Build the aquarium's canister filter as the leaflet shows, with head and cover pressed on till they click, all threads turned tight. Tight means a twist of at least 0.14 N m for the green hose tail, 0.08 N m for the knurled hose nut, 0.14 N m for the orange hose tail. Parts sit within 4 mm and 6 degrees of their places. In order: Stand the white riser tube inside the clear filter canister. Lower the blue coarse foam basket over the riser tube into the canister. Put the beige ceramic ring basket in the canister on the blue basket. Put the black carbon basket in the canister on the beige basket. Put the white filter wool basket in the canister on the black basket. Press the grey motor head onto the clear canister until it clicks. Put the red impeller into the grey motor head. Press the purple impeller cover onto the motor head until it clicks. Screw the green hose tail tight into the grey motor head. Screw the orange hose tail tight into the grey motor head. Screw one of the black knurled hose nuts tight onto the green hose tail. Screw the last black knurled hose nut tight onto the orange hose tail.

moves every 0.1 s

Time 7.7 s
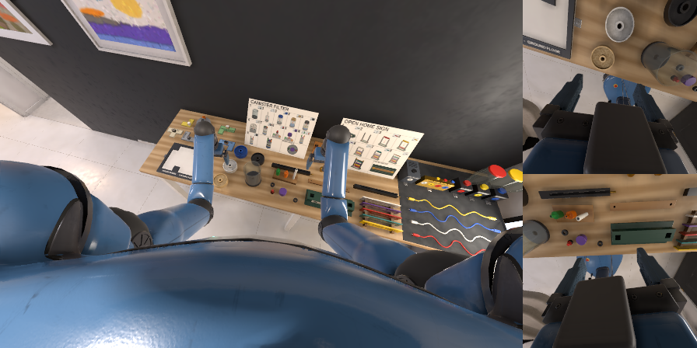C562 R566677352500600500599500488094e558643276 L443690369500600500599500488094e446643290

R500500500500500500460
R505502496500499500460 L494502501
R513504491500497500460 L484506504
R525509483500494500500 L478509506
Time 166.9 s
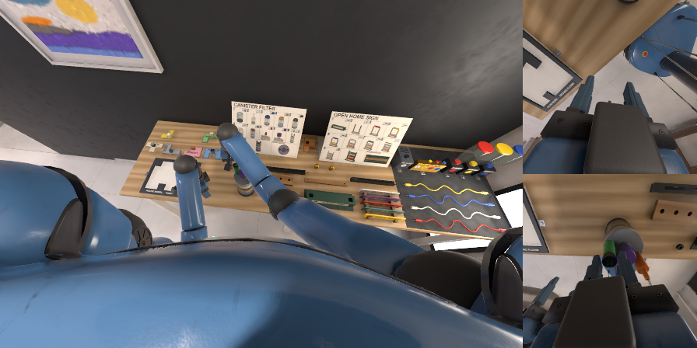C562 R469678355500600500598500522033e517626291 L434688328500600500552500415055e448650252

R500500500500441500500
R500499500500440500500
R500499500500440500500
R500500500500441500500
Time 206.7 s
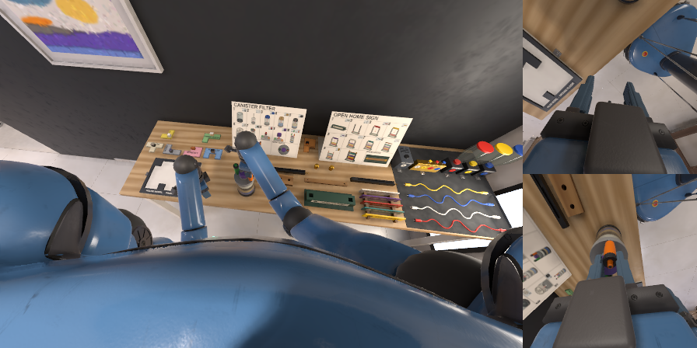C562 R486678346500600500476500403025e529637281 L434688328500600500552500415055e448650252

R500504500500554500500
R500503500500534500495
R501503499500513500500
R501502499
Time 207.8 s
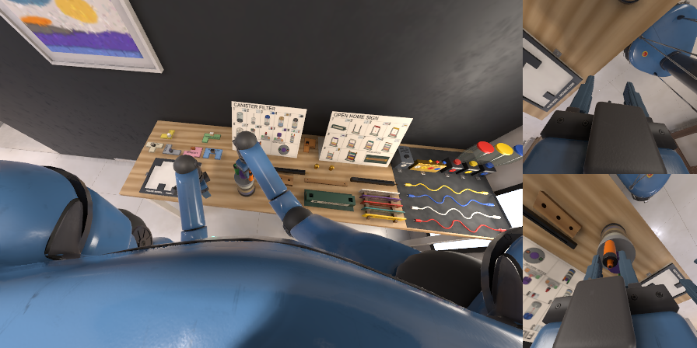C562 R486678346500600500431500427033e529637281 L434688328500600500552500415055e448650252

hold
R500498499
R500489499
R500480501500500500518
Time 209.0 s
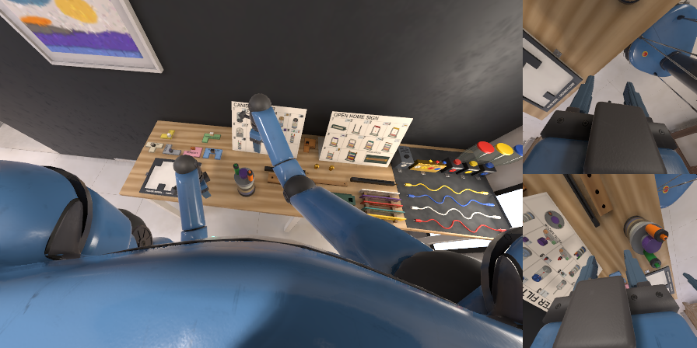C562 R498663374500600499459499409050e529622301 L434688328500600500552500415055e448650252

R507498511501495500500
R501499503
hold
hold
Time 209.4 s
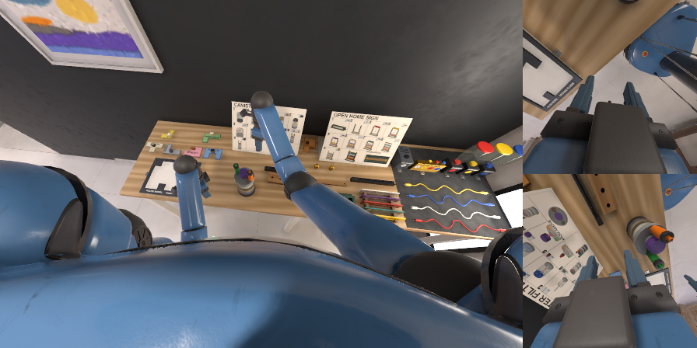C562 R499662376500600500462500407050e529621304 L434688328500600500552500415055e449650252

hold
R501500500
R501500500
R501500500
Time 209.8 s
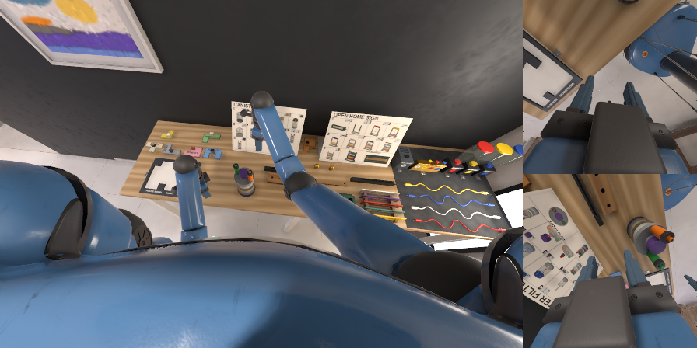C562 R500662376500600500462500408050e529621303 L434688328500600500552500415055e448650252

hold
R500500500
hold
hold
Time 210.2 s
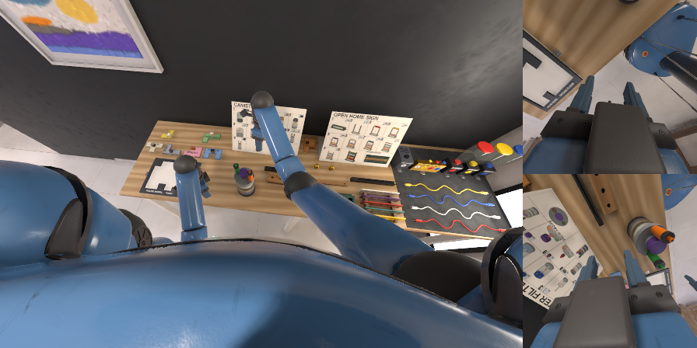C562 R500662376500600500462500408050e529621304 L434688328500600500552500415055e448650252

hold
hold
hold
hold
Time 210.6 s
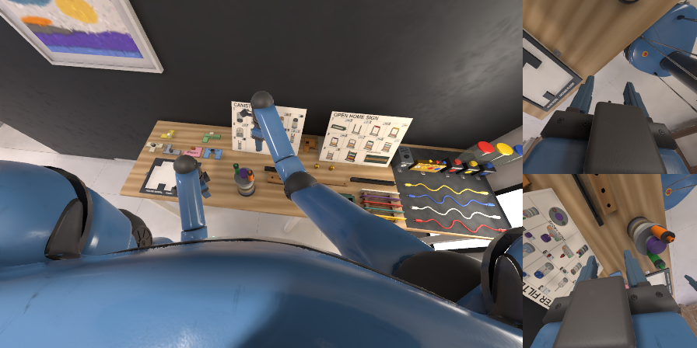C562 R500662376500600500462500408050e529621304 L434688328500600500552500415055e448650252

done
